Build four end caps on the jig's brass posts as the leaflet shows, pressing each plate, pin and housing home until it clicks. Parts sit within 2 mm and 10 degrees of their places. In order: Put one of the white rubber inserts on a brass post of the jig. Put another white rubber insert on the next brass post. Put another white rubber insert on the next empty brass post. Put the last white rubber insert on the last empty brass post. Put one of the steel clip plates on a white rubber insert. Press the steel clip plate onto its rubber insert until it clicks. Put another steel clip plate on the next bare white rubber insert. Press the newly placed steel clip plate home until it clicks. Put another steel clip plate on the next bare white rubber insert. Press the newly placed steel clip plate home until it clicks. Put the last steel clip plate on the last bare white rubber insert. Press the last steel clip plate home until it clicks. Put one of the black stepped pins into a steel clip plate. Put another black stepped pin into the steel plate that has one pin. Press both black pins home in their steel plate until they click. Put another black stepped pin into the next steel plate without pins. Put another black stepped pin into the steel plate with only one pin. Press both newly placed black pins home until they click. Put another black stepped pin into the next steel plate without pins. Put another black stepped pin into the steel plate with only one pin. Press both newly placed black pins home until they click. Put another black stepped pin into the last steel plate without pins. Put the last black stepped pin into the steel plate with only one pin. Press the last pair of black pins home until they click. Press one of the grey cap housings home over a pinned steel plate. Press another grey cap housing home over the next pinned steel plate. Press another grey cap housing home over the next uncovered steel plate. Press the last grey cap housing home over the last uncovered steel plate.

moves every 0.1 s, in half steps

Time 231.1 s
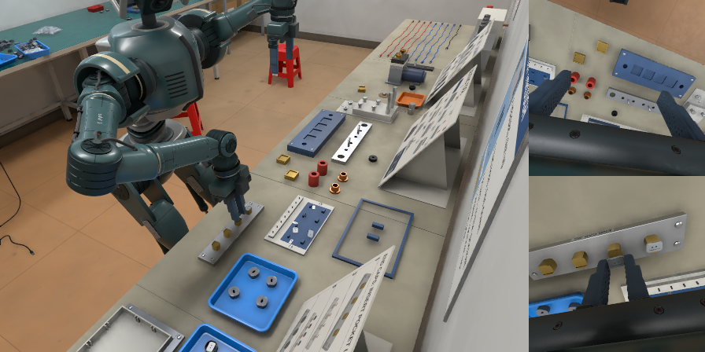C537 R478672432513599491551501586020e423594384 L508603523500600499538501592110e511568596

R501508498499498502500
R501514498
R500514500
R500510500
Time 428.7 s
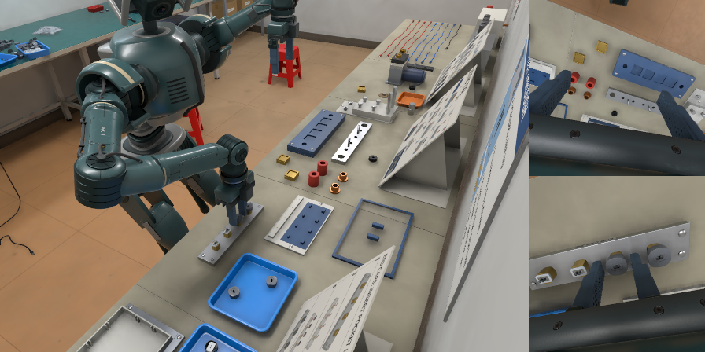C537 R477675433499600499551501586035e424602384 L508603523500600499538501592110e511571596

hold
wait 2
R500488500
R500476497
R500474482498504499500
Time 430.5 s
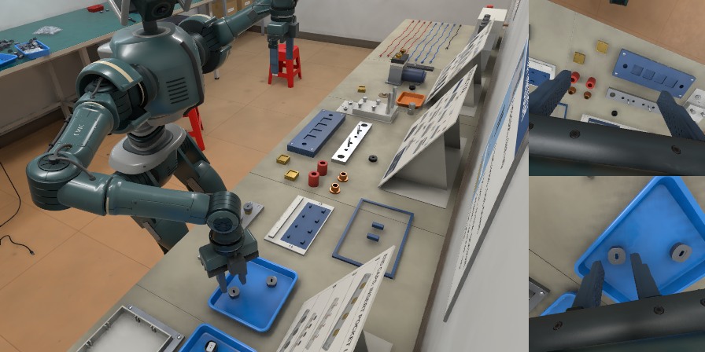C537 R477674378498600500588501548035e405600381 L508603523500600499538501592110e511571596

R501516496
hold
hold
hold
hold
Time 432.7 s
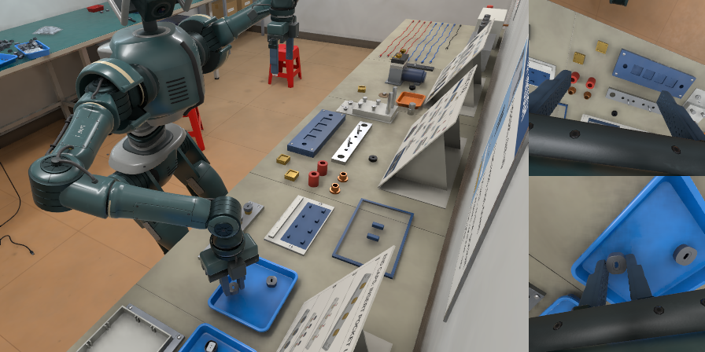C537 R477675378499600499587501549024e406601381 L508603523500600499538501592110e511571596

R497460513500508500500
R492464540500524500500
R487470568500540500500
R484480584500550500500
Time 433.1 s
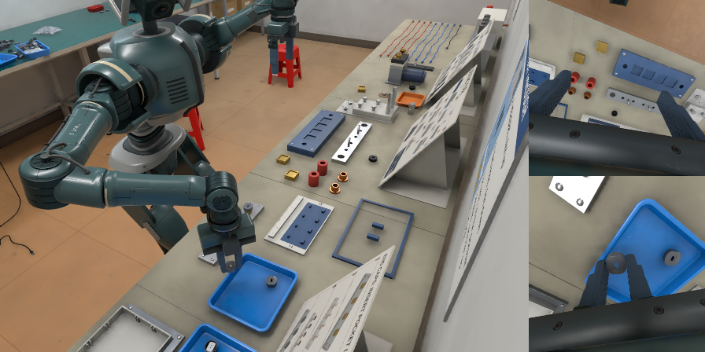C537 R476668389499600499596501529024e403599381 L508603523500600499538501592110e511571596

R482492589502554501500
R482498592502556501500
R482500592502554501500
R483502591502554501500e521496500
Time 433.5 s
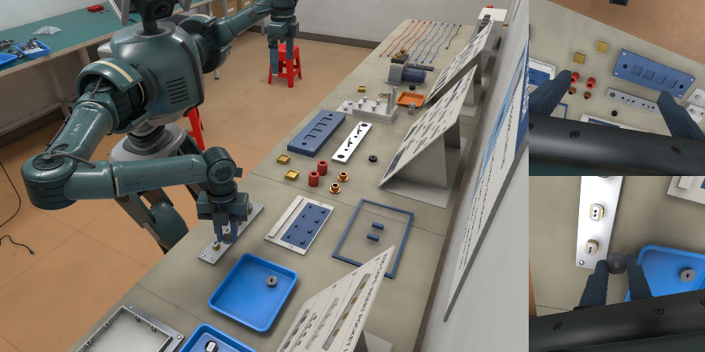C537 R472667409499600499599501488024e404599381 L508603523500600499538501592110e511571596

R484506584501550498500
R488510563501538498500
R492516540502524501500
R497516519502512501500
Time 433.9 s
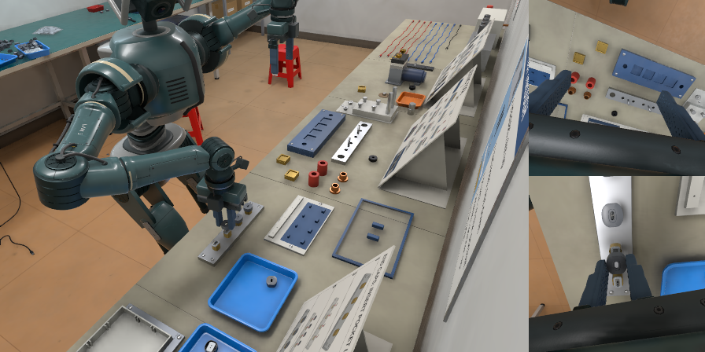C537 R470670421499600500593501464024e409600381 L508604523500600499538501592110e511571596

R499512504
R500506500
hold
hold
hold
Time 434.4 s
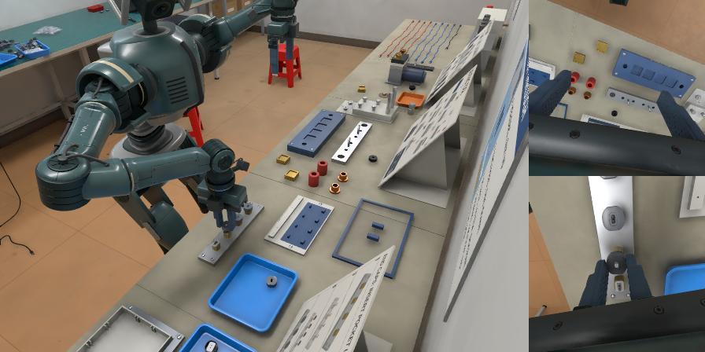C537 R470671422499600500593501463024e409600381 L508603523500600499538501592110e511571596

R501506498
R501514498
R500514500
R500510500
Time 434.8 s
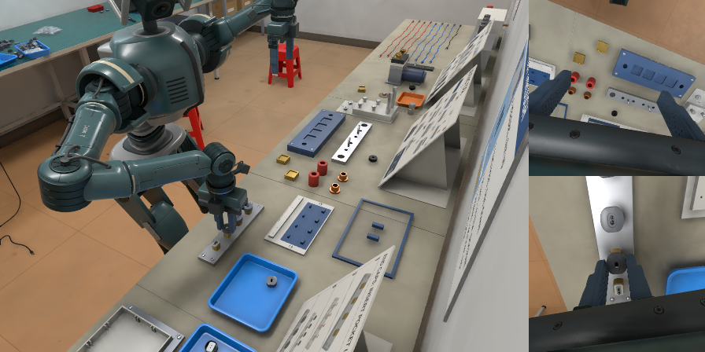C537 R470673421499600500593501463024e410601381 L508603523500600499538501592110e511571596

R500506500
R500506500
R500506500
R498504499
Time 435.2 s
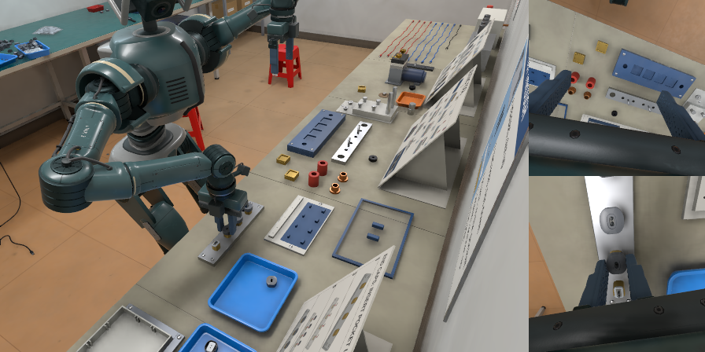C537 R470674421499600500593501463024e410602381 L508603523500600499538501592110e511571596

hold
R500502500
R500502500
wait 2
R500504500
R500508500
R500512500
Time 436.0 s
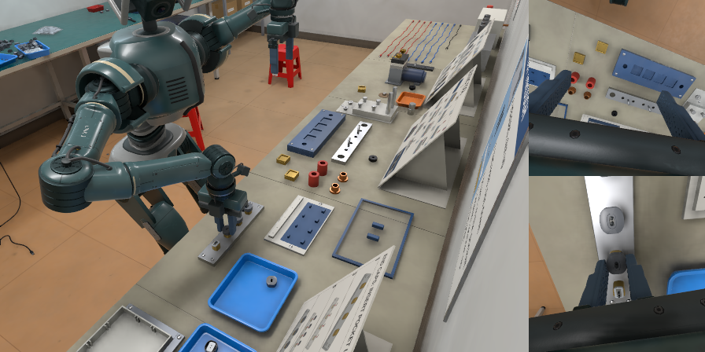C537 R470675421499600500593501463024e410602381 L508603523500600499538501592110e511571596

R500514500
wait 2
R498508499
R498504499
R498502499
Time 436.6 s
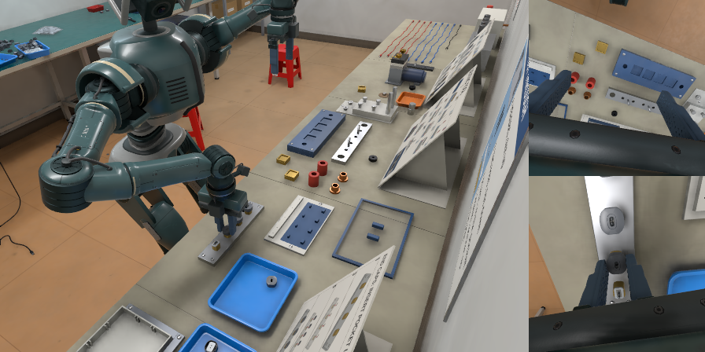C537 R470675421499600500593501463024e410602381 L508604523500600499538501592110e511571596

R500502500499502502511
hold
R500502500500500500500
hold
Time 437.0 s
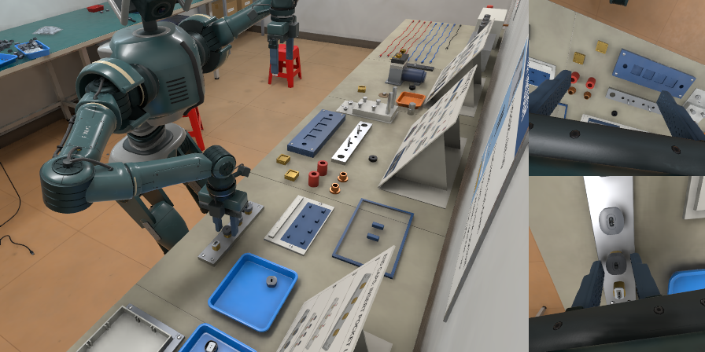C537 R470675421499600500593501463035e410602381 L508603523500600499538501592110e511571596

hold
hold
R500490500
R500478497
R509472489500498500500
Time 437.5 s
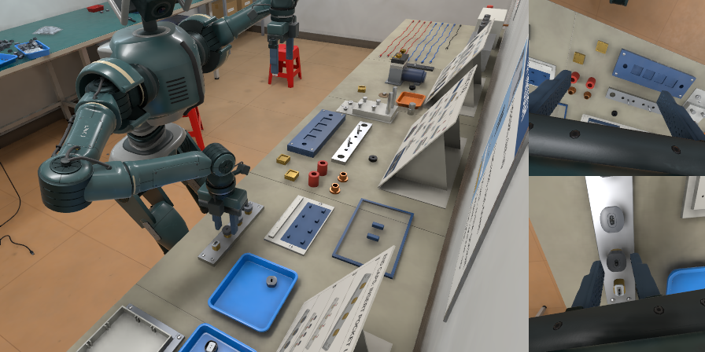C537 R470673421499600500593501463035e409601381 L508603523500600499538501592110e511571596

R519476477500494500500
R536484457500488500500
R549490439500486500500
R557496430500484500500e524490502
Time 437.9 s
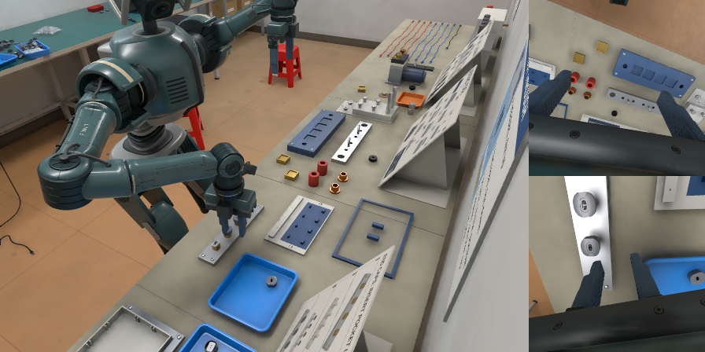C537 R477669412499600500595501470035e411600381 L508603523500600499538501592110e511571596

R561500428498482499500
R562500427498482499500
R558504428500484500500
R557508430500484500500
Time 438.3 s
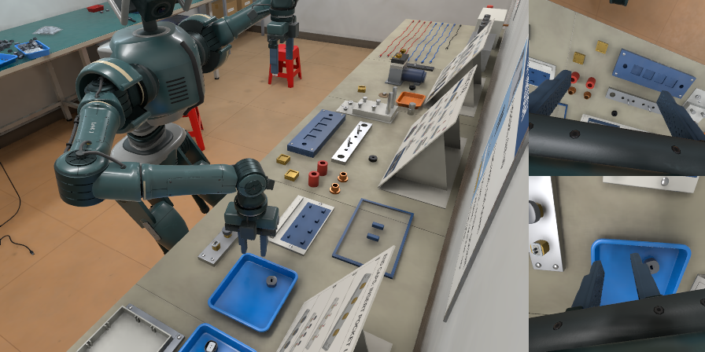C537 R490669396498600500598502482035e418599383 L508603523500600499538501592110e511571596

R553514435498484499500
R536522457498490499500
R518530479498496499500
R506526492
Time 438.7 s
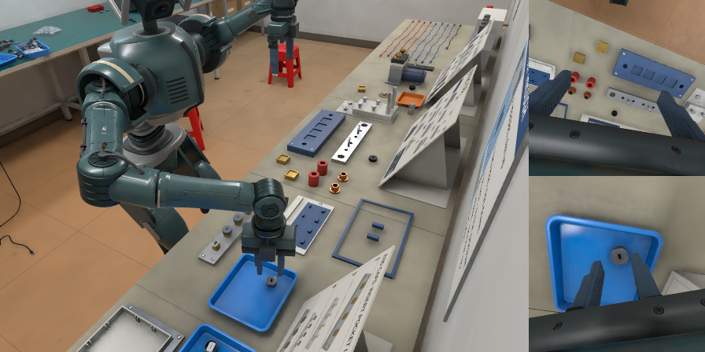C537 R498673386499600500600501490035e426602385 L508603523500600499538501592110e511571596

R501516498
hold
R500502500
hold
hold
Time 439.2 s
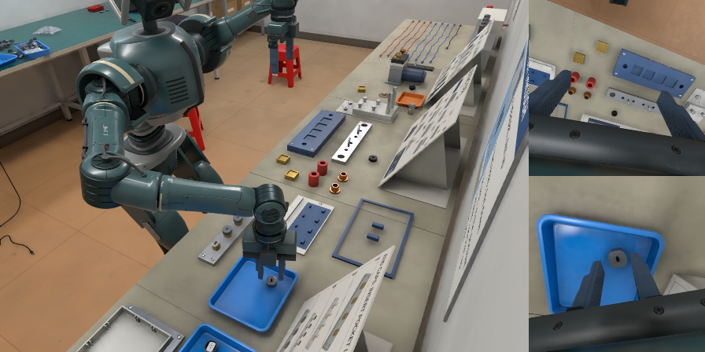C537 R498676386499600499600501490035e426603385 L508603523500600499538501592110e511571596

hold
R501508498
R501514498502498501500
R501516498
R500516500500500500500
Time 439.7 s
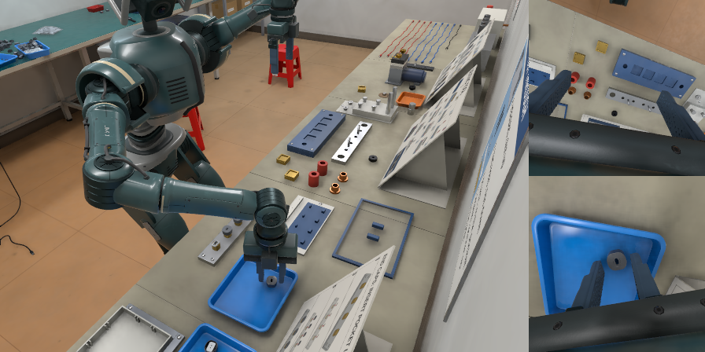C537 R498678385498600500600502491035e427604385 L508603523500600499538501592110e511571596

R500514500
R500510500
hold
hold
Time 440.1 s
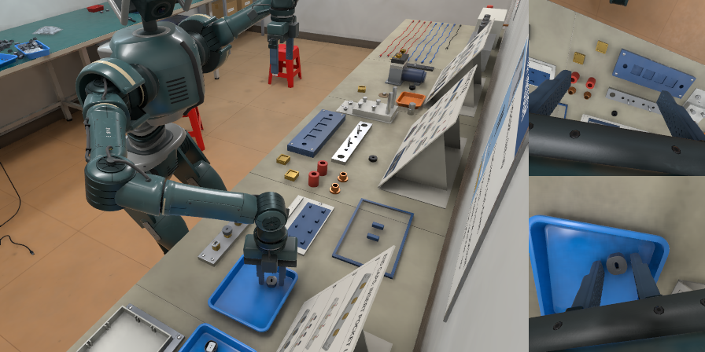C537 R498680385498600500600502491035e427605385 L508603523500600499538501592110e511571596

R500500500500500500475
hold
hold
hold
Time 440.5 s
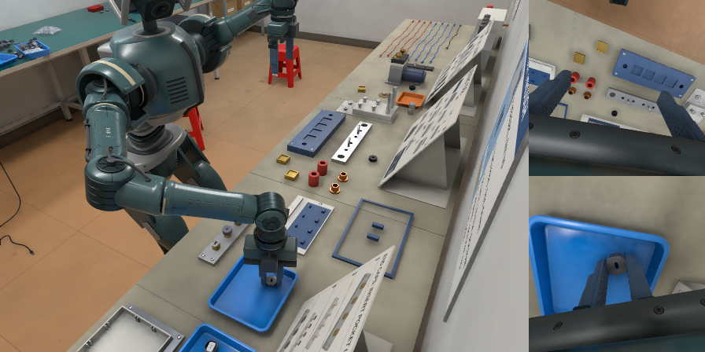C537 R498680385498600500600502491024e427605385 L508603523500600499538501592110e511571596

hold
hold
R500482500
R499464502
R493452505500502500500
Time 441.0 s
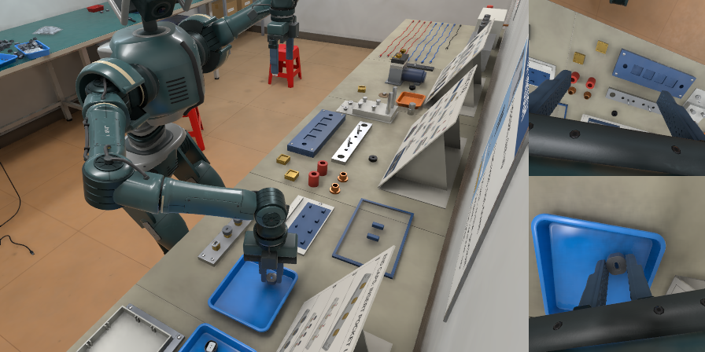C537 R498677385499600500600501491024e426603385 L508603523500600499538501592110e511571596

R481452513500506500500
R454462532500518500500
R425474552500528500500e436482483
R411486561500532500500e426486485
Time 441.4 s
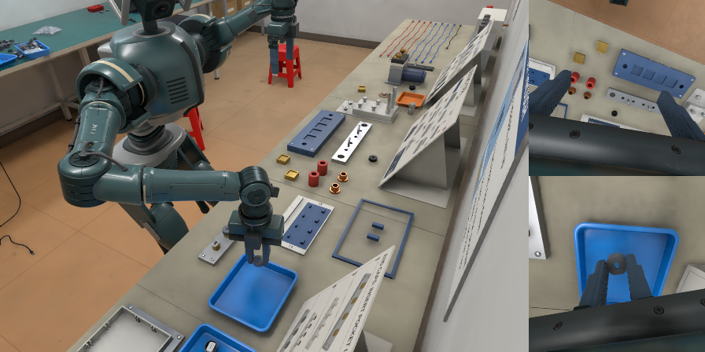C537 R489668392499600499598501479024e416599382 L508604523500600499538501592110e511571596

R409494564502532501500
R412500564502532501500
R414504561502532501500
R432512550502524501500
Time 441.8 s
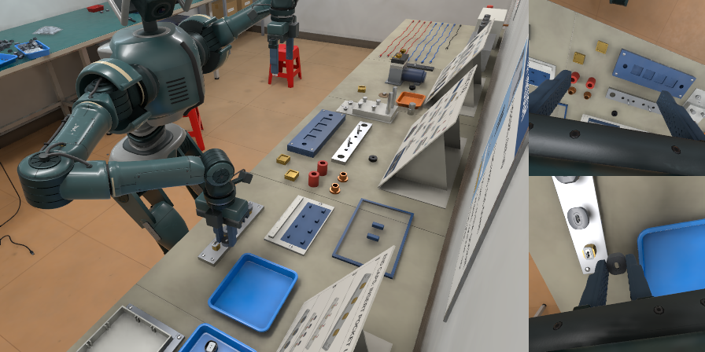C537 R470667406500600499590500456024e401599381 L508603523500600499538501592110e511571596

R456518531502516501500
R479518516
R493514505
hold
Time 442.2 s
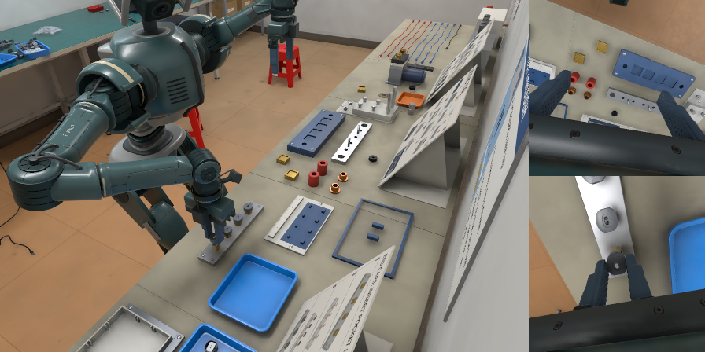C537 R464671411499600500586501449024e397600381 L508603523500600499538501592110e511571596

hold
hold
R500506500500502500500
R500512500
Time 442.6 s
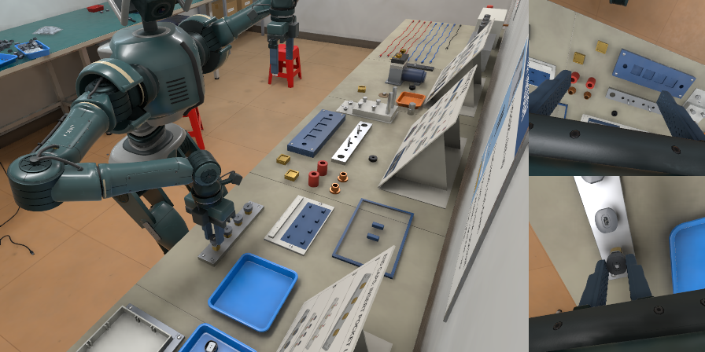C537 R464672411499600500586501449024e397600381 L508603523500600499538501592110e511571596

R501514498
R501510498
R500508500
R500506500
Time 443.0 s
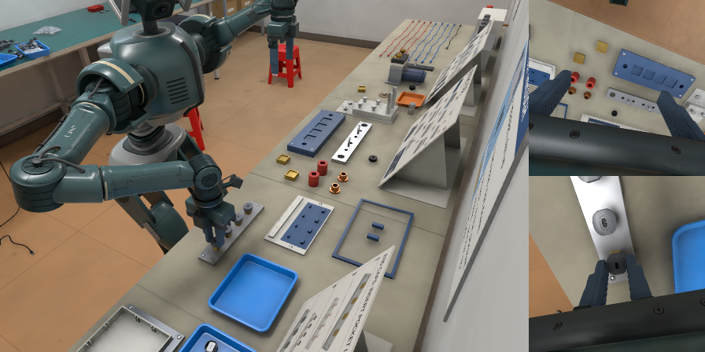C537 R464674411499600500586501449024e398601381 L508603523500600499538501592110e511571596

R500504500
R500504500
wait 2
R500504500
R500508500
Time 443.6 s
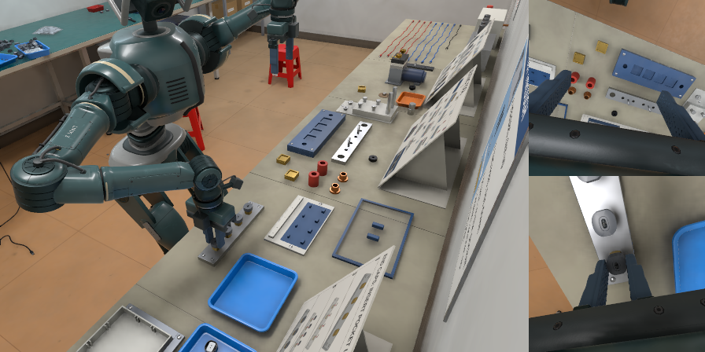C537 R464674411499600500586501449024e398601381 L508603523500600499538501592110e511571596

R500512500
R500514500
hold
hold
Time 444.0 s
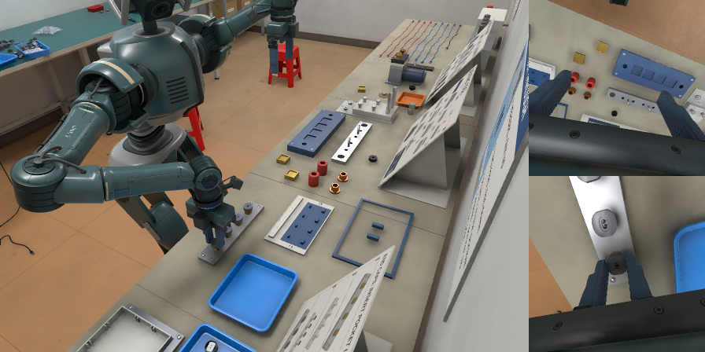C537 R464675411499600500586501449024e398601381 L508603523500600499538501592110e511571596

R500508500
R498504499
R498502499
R500502500500500500511
hold
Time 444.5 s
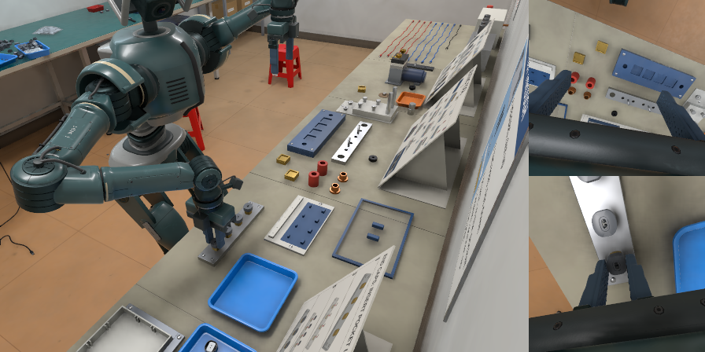C537 R464675411499600500586501449024e398601381 L508604523500600499538501592110e511571596

hold
hold
R500500500
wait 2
R500484500
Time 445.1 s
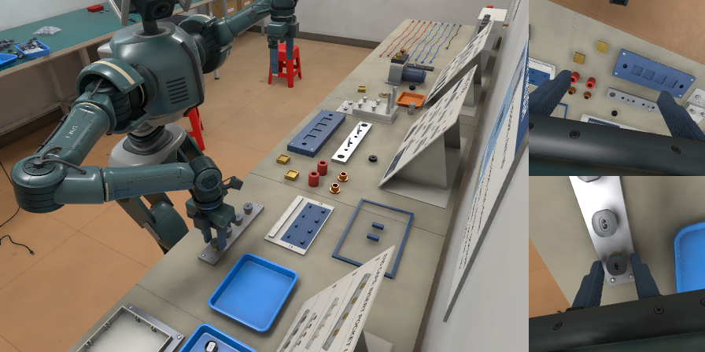C537 R464675411499600500586501449035e398601381 L508603523500600499538501592110e511571596

R500468500
R498462499
R500458500
R497440503499500502500
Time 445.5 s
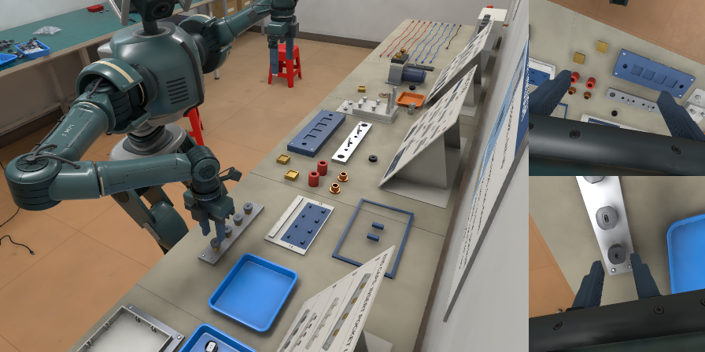C537 R464667411499600500586501449035e396600381 L508603523500600499538501592110e511571596

R490426505
R477424512
R462430520
R447446529
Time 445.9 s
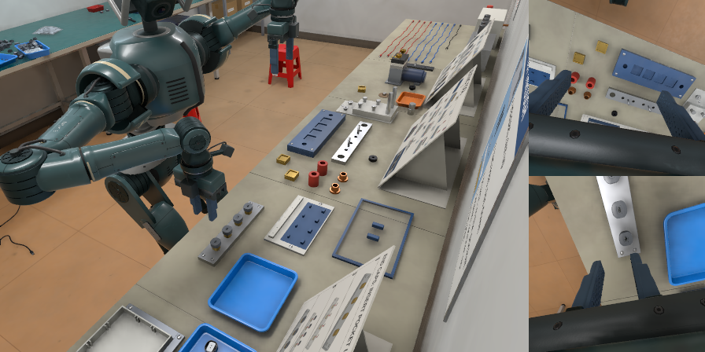C537 R459651414499600500586500449035e392597382 L508603523500600499538501592110e511571596

R440464533
R449480530
R465490520
R481496510
